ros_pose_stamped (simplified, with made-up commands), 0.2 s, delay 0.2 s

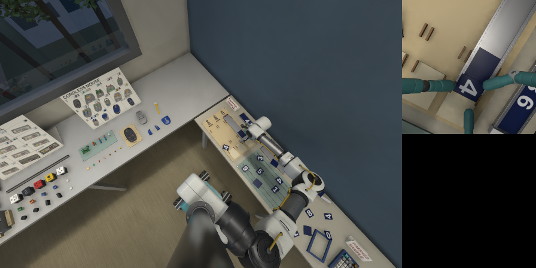R 541 82 12, 1 12 -99, 99 -17 -1, 46, tips 0 -29 167, 25 14 167, -26 15 167. Base. Camera 21 34 1145, 26 25 -93, 69 -72 0
pose: {position: {x: 0.5411, y: 0.0815, z: 0.0123}, orientation: {x: -0.762, y: -0.645, z: -0.040, w: 0.042}}
gripper: {position: 0.0459}
thumb: {thumb_x: 0.0000, thumb_y: -0.0292, thumb_z: 0.1672}
index: {index_x: 0.0254, index_y: 0.0143, index_z: 0.1673}
middle: {middle_x: -0.0258, middle_y: 0.0146, middle_z: 0.1673}
base: {forward: 0.0000, left: 0.0000, turn_left: 0.000}

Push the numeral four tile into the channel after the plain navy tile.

pose: {position: {x: 0.5420, y: 0.0839, z: -0.0103}, orientation: {x: -0.758, y: -0.649, z: -0.045, w: 0.048}}
gripper: {position: 0.0462}
thumb: {thumb_x: 0.0000, thumb_y: -0.0291, thumb_z: 0.1672}
index: {index_x: 0.0255, index_y: 0.0144, index_z: 0.1672}
middle: {middle_x: -0.0259, middle_y: 0.0146, middle_z: 0.1672}
